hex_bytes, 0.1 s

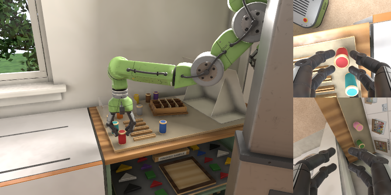R 632 244 1168, -13 96 26, -99 -14 1, 24, tips 18 -20 147, 18 20 147, -18 20 147, -18 -20 147. L -97 421 737, 1 100 0, -99 1 -16, 27, tips 18 22 146, 18 -22 147, -18 -22 147, -18 22 146. Base. Camera 494, 0 35 94, 100 -1 0

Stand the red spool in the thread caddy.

800800800800800800D06800800800800800800800800800800800800803801805800800800C8F800800800800800800800800800800800800800800800
